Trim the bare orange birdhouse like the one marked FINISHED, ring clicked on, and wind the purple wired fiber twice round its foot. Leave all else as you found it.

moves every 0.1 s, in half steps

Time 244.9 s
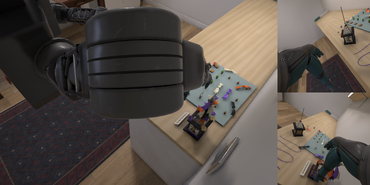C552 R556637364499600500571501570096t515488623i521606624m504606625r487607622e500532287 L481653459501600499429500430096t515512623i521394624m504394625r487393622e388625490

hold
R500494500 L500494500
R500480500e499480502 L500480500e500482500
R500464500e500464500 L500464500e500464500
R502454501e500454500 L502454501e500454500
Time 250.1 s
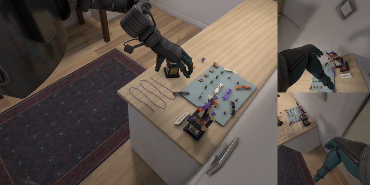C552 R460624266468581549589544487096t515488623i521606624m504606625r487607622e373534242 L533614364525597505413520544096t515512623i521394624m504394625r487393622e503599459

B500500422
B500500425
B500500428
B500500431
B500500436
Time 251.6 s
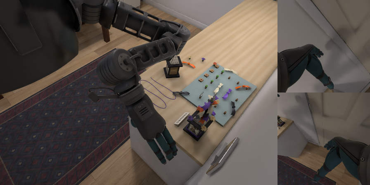C552 R398624254498581559569544442096t515488623i521606624m504606625r487607622e311534278 L511614300525597491448521583096t515512623i521394624m504394625r487393622e535599397

B500508500
B500518500
B499528500
B499538500
B500546500
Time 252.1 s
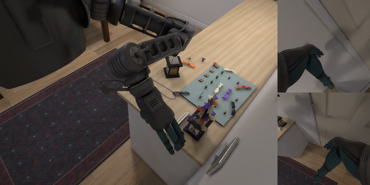C552 R405624262498581559569544443096t515488623i521606624m504606625r487607622e319534286 L519614308524597491448521583096t515512623i521394624m504394625r487393622e543599405

B500554500
B499560500
B498564500
B499567500
B500569500
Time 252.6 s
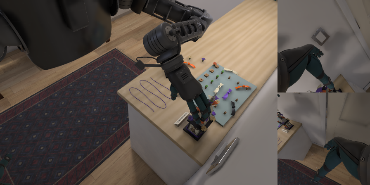C552 R429624285498581559569544443096t515488623i521606624m504606625r487607622e342534309 L542614331524597491448521583096t515512623i521394624m504394625r487393622e566599427

B499569500
B498568500
B499565500
B500561500
B499555500
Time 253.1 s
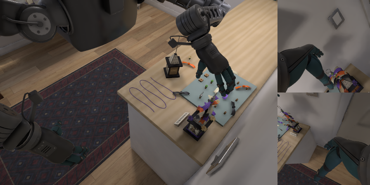C552 R454624310498581559569544443096t515488623i521606624m504606625r487607622e367534334 L568614356525597491448521583096t515512623i521394624m504394625r487393622e592599452

B499548500
B499540500
B499531500
B500521500
B500511500
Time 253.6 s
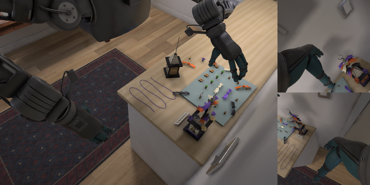C552 R468625324498581559569544443096t515488623i521606624m504606625r487607622e382534348 L582614370525597491448521583096t515512623i521394624m504394625r487393622e606599467

hold
hold
hold
hold
hold
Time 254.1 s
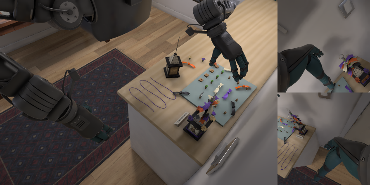C552 R469624324498581559569544443096t515488623i521606624m504606625r487607622e382534348 L582614370525597491448521583096t515512623i521394624m504394625r487393622e606599467

hold
hold
Lm500501500
Li498500500m500515500r500508501
Li496500500m500547485r500538496
Li495500500m501556465r502563471
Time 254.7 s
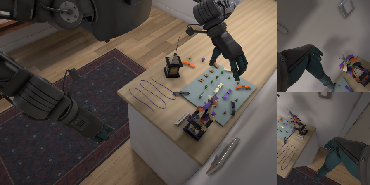C552 R469624324498581559569544443096t515488623i521606624m504606625r487607622e382534349 L582614370525597491448521583087t515512623i518395624m504426619r487417621e606599467

Lm502543453r502555450
Li498500500m502519463r503530453
Lr501506471
Lr500500490
Lr500499495
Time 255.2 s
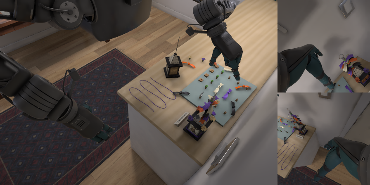C552 R469624324498581559569544443096t515488623i521606624m504606625r487607622e382534349 L582614370525597491448521583072t515512623i516395624m506456575r490460568e606599467

L502504505501498503500t500489501i500511501m500500499
L506510516502496505500
L514522537507494510500t500486501i500513501
L521538560512488517500t500488500i500513500
L527550580518482524500t500487500i500514500
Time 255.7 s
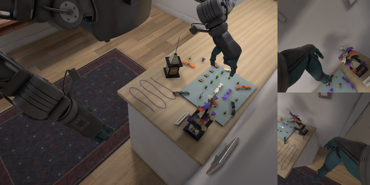C552 R469624324498581559569544443096t515488623i521606624m504606625r487607622e382534349 L585620380515599499441510580045t515495624i516413625m506456574r490460566e606600475

L530558597521476527500t500487500i500512500
L531562606524470529500t500488500i500512500e495486592
L529562610526466529500t500489500i499505500
L527562609529460528500t500492500i500505500
L525564608531454527500t500498500i500504500
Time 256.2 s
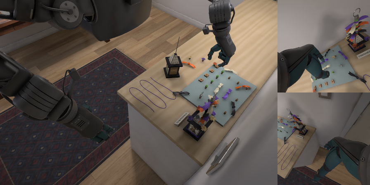C552 R469624324498581559569544443096t515488623i521606624m504606625r487607622e382534348 L591637410485596522421475556023t515479624i515426625m506456574r490460566e604597498

L523564605533450528500t500498500
L522560602534446526500t500495499i500507499m500500499r500500499
L520560597533444524500t500499500i500501500m500500501r501500500
L515560593535442520500m500500501r500500501
L513558592536440518500m500500501r500500501
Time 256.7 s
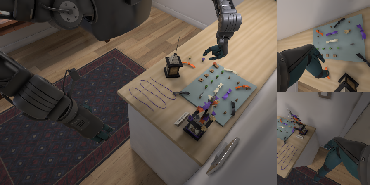C552 R469624324498581559569544443096t515488623i521606624m504606625r487607622e382534348 L595653437450580532415447499019t515478624i516429625m506457575r490460566e601594511

L513556587534440518500i499499500
L512556585533440515500
L508556583534440513500
L507554580534440511500
L506554578535440509500
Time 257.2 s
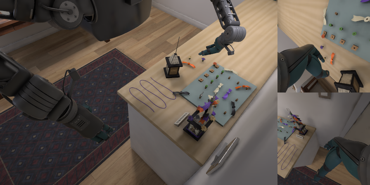C552 R469624324498581559569544443096t515488623i521606624m504606625r487607622e382534348 L597667459425563518441447440020t515478624i515429625m506457575r490460567e598592517

L505556575536442508500
L506558573537442506500
L505558571538442504500
L504558568540442505500e497516497
L504558568540444505500
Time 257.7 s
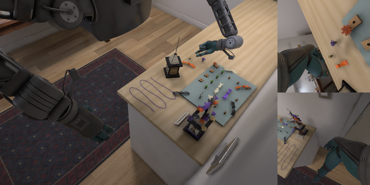C552 R469625324498581559569544443096t515488623i521606624m504606625r487607622e382534348 L598682477418557494488473404020t515478624i515429625m506457575r490460567e596595519

L506556564540446503500
L503552556537452501500
L502546545530460501500
L501536531520474500500
L501522516511486501500
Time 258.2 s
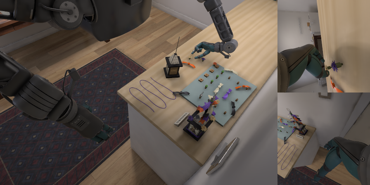C552 R469624324498581559569544443096t515488623i521606624m504606625r487607622e382534349 L599694489422559480524499403020t515478624i515429625m506457575r490460567e594602516

L500512504
hold
hold
hold
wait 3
L494504499
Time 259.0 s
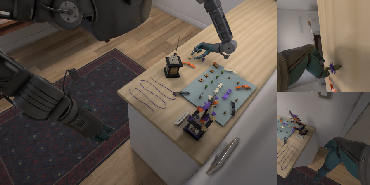C552 R469624324498581559569544443096t515488623i521606624m504606625r487607622e382534348 L599695489422559480525500403020t515478624i515429625m506457575r490460567e594604516

L486508496
L475514493
L467516490
L473514492
L485508495
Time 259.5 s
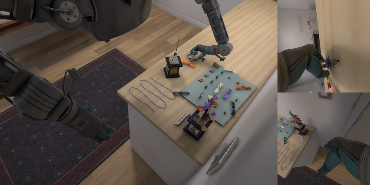C552 R469624324498581559569544443096t515488623i521606624m504606625r487607622e382534348 L593699487422559480525500403020t515478624i515429625m506457575r490460567e593605516

hold
hold
L500500500
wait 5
Lt500495500i500505500
hold
Lt500495500i500505500
Lt500495500i500505500
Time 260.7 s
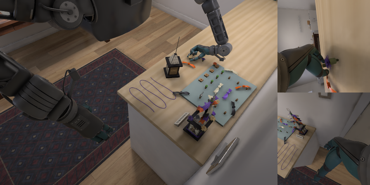C552 R469624324498581559569544443096t515488623i521606624m504606625r487607622e382534348 L592699487422559480525500403014t515474624i515433625m506457575r490460567e593605516

Lt500496500i500505500
Lt500496500i501505500
Lt500496500i501505500
Lt500495500i501505500
Lt500495500i500505500
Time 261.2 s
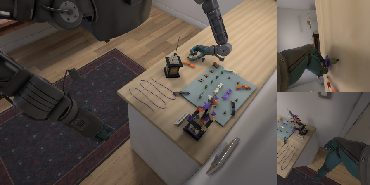C552 R469624324498581559569544443096t515488623i521606624m504606625r487607622e382534348 L592699487422559480525500403004t515467625i516440626m506457575r490460567e593605516

Lt500495500i500505500
Lt500499500i500501500
Lt500497499i500503499m500500498r500500498
Lm500500497r500500497
Lt500495499i501506499
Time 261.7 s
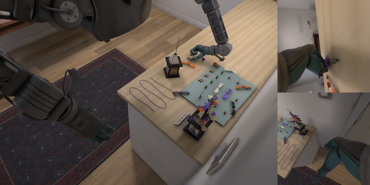C552 R469624324498581559569544443096t515488623i521606624m504606625r487607622e382534348 L592699487422559480525500403001t515465625i516442626m506456573r490460565e593605516

Li501505499m500500498r500500498
hold
hold
L500496500
L500490500
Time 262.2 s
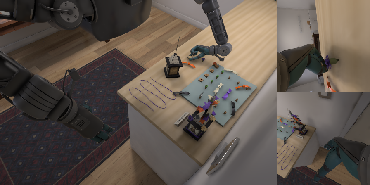C552 R469624324498581559569544443096t515488623i521606624m504606625r487607622e382534348 L592698487422559480525500403001t515465625i516443626m506456571r490460563e593605516

L500472500499500497500
L499452497497502492500
L498424495492504483500
L496400489485504475500
L491392481475500469500
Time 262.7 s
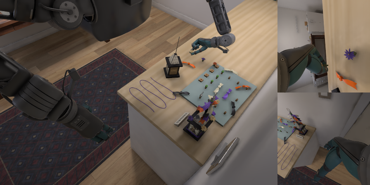C552 R469624324498581559569544443096t515488623i521606624m504606625r487607622e382534349 L592683485429566478522491403001t515465625i516443626m506456571r490460563e593588525

L484398473463494466500
L475424462452484471500
L472454456441476480500e455388530
L470486449434472494500
L472510446431474506500
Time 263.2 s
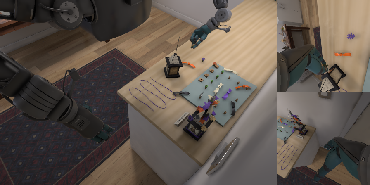C552 R469625324498581559569544443096t515488623i521606624m504606625r487607622e382534349 L586666473450561439529445422001t515465625i516443626m506456571r490460563e585556535

L478532437432478515500
L482546428436482526500
L485554416443492538500
L488556406455504546500
L492548402479516546500
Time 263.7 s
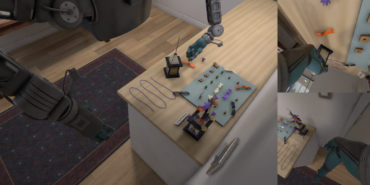C552 R469624324498581559569544443096t515488623i521606624m504606625r487607622e382534349 L581675453449507414556426461001t515465625i516443626m506456571r490460563e592580529

L494536407503528541500
L492516430525540527500
L488498455539546511500e527542427
L482482481549548494500
L477474498551550484500
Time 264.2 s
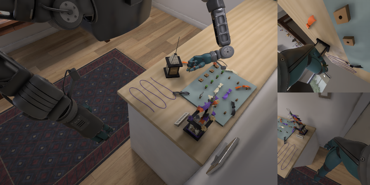C552 R469624324498581559569544443096t515488623i521606624m504606625r487607622e382534348 L577678438422512438550451428001t515465625i516443626m506456571r490460563e599599510

L472470509552550478500
L469468515552548473500
L469468519549546470500
L471470520546544471500
L473480516537536477500
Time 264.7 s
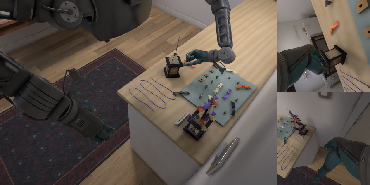C552 R469624324498581559569544443096t515488623i521606624m504606625r487607622e382534348 L569672443414550489505486401001t515465625i516443626m506456571r490460563e604598499

L480490511527528484500e510502458
L488498508516516490500e510494467
L496502505509508495500e506494481
hold
hold
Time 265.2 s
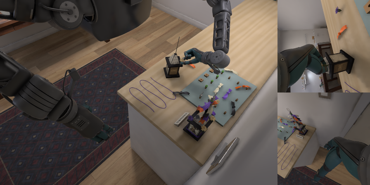C552 R469624324498581559569544443096t515488623i521606624m504606625r487607622e382534348 L566671446418557508490500400001t515465625i516443626m506456571r490460563e605598492

hold
hold
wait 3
L501502498503500499500
L502506496504500500500e505498485
L502510495506500501500e505496478
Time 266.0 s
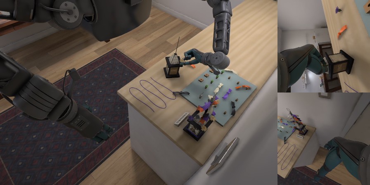C552 R469625324498581559569544443096t515488623i521606624m504606625r487607622e382534349 L566672446418557509490503400001t515465625i516443626m506456571r490460563e606598491

L504512495504500500500t501495499m500500499r500499499e505498480
L503514499503500499500e502498486
L500512500e503496488
L500508500e502496490
Le503494493
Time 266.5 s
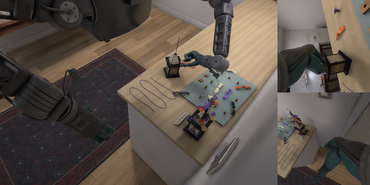C552 R469624324498581559569544443096t515488623i521606624m504606625r487607622e382534348 L566675445418556511490505401000t514464625i516443626m506456570r490459562e607597487

hold
L502502501
hold
L500502500
hold
hold
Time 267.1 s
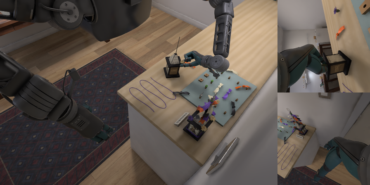C552 R469624324498581559569544443096t515488623i521606624m504606625r487607622e382534349 L566675445418557510490504401000t514464625i516443626m506456570r490459562e607597487

hold
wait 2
L500498500502500501500e503492493
L500498500506500507500e504492486
L501498498508500510500
L498500499507500510500e502500481
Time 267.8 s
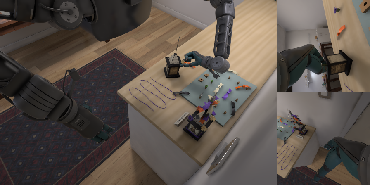C552 R469624324498581559569544443096t515488623i521606624m504606625r487607622e382534349 L566675445416553512490507401000t515464625i516443626m506456570r490459562e607596484

L499500502504500506500
L502500501
L500500500501500503500
hold
hold
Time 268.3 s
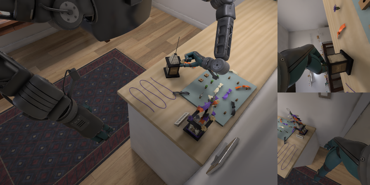C552 R469624324498581559569544443096t515488623i521606624m504606625r487607622e382534349 L566675445414550513490509401000t515464625i516443626m506456570r490459562e608596482

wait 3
L497500501e502492495
Le504488491
L498500499
L500502500e502492495
L499502502e502492495
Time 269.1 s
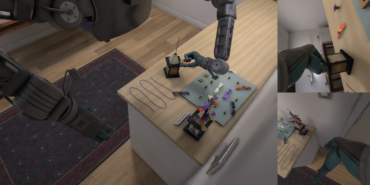C552 R469624324498581559569544443096t515488623i521606624m504606625r487607622e382534349 L566675446414550513490509401000t515464625i516443626m506456570r490459562e608594481

L500502500
L500504500
hold
hold
hold
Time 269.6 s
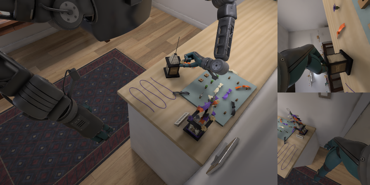C552 R469624324498581559569544443096t515488623i521606624m504606625r487607622e382534349 L566675446414549513490509401000t515464625i516443626m506456570r490459562e608594480

hold
hold
hold
Lt501498499i500502499
Lt500499500i500501500
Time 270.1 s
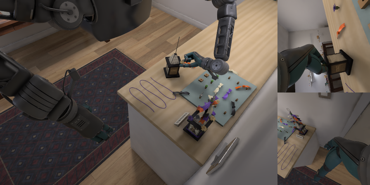C552 R469624324498581559569544443096t515488623i521606624m504606625r487607622e382534349 L566675446414550513490509401000t515465625i516443626m506456570r490459562e608594480

Lt500502500i500498500
Lt500504500i500496500
Lt500508499i499491499m500500501r500500501
Li499493499m500500502r500501502
Lt500503500i499496500r500501503
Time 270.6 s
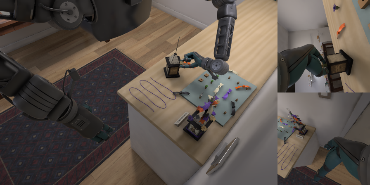C552 R469624324498581559569544443096t515488623i521606624m504606625r487607622e382534349 L566675446414550513490509401011t515472624i515435625m506456572r490459563e608594480

Lm500500502
Lm500500502r500500502
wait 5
L503498499t500505500i500495500
L507498499
L514494498
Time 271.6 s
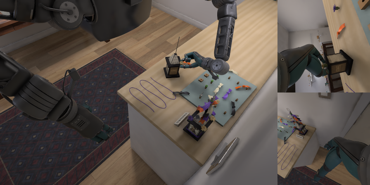C552 R469624324498581559569544443096t515488623i521606624m504606625r487607622e382534349 L566675446414550513490509401015t515475625i515432626m506456574r490460566e608594480

L523488497
L533480495
L538474493
L531476494
L521484497e504482495
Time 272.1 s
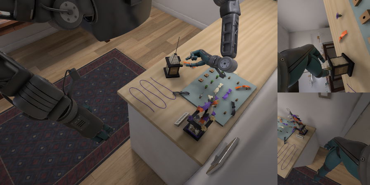C552 R469624324498581559569544443096t515488623i521606624m504606625r487607622e382534349 L574670444414550513490509401018t515476625i515430626m506456574r490460566e609591481

L510492498
hold
hold
hold
hold
hold
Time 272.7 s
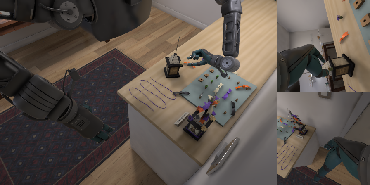C552 R469624324498581559569544443096t515488623i521606624m504606625r487607622e382534349 L575669444414550513490509401018t515476625i515430626m506456574r490460566e609589480

R502502501500498500500
R507504503498492499500
R514508504496486498500
R522510505496478498500
R529514509495472498500
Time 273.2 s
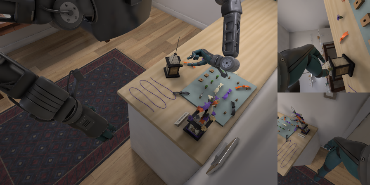C552 R471626325493582557575542449096t515488623i521606624m504606625r487607622e383538345 L575669444414550513490509401018t515476625i515430626m506456574r490460566e609589480

R535518509492468494500e512540459
R540520509491464491500e513550457
R544520509490460489500e514562456
R549520507486460487500e513574457
R551518503485460484500e511586461
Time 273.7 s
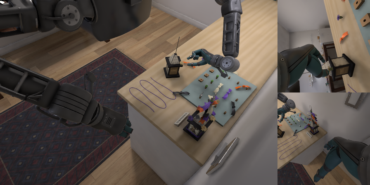C552 R482631327482588545591532474096t515488623i521606624m504606625r487607622e386553333 L575669444414550513490509401018t515476625i515430626m506456574r490460566e609589480

R549518498484464482500e511594470
R545518492483468479500e504596482
R540516485481474478500e504600491 Le500498500
R533514476480480480500e504602502
R521518468480486480500e500602515
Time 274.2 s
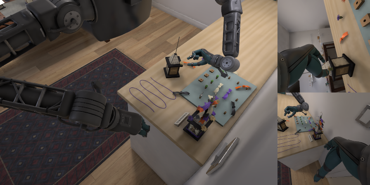C552 R493636323489596526599513497096t515488623i521606624m504606625r487607622e387579329 L575669444414550513490509401018t515476625i515430626m506456574r490460566e609589480

R513516462480492482500e498594523
R497520454482498487500e493590534
R485522451483502490500e492586542
R473526453484506493500e492576547
R465528456486510496500e491564549
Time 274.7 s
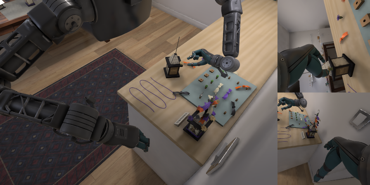C552 R492642311500600509600500497096t515488623i521606624m504606625r487607622e386603339 L575669444414550513490509401018t515476625i515430626m506456574r490460566e609589480

R460526458489512499500e492552547
R459524464491510500500e492542542
R460524471492508503500e492532536
R468520479494508504500e493522530
R478512486495506502500e495514520
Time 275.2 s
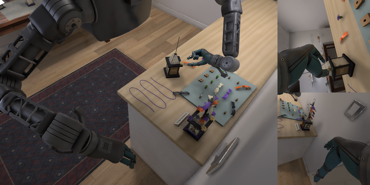C552 R482648301500600501599500488096t515488623i521606624m504606625r487607622e384614350 L575669444414550513490509401018t515476625i515430626m506456574r490460566e609589480

R487506494
hold
R500500500
hold
hold
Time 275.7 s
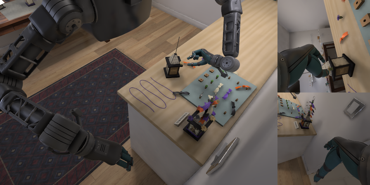C552 R480649300500600500599500487096t515488623i521606624m504606625r487607622e383615351 L575669444414550513490509401018t515476625i515430626m506456574r490460566e609589480

L501496507495500502500
L500492513488502508500
L502486525475506515500
L501480536465510524500
L501476540460510526500
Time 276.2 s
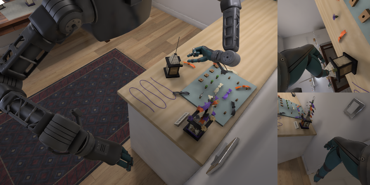C552 R480649300500600500599500487096t515488623i521606624m504606625r487607622e383615351 L575666449410542509486491401018t515476625i515430626m506456574r490460566e609587489

L500478539461508524500
L498482528469506519500
L499490517481506513500
L499496506
hold
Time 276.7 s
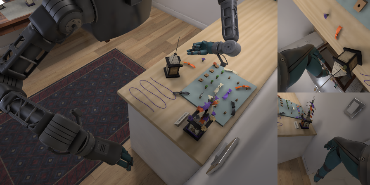C552 R480649300500600500599500487096t515488623i521606624m504606625r487607622e383615351 L575661455405531506483465408018t515476625i515430626m506456574r490460566e607584501

hold
B500500499
B500500490
B500500474
B500500457
B500500443
